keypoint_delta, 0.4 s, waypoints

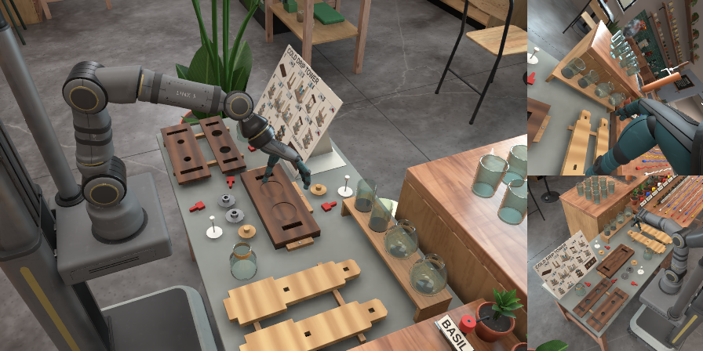R 34 725 778, -1 97 -22, 98 -4 -21, 81, tips 13 -10 103, 18 89 104, 3 90 105. Base. Camera 1011, -2 67 74, 100 3 0

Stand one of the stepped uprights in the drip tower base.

R538566403501503525460487442 B500500500
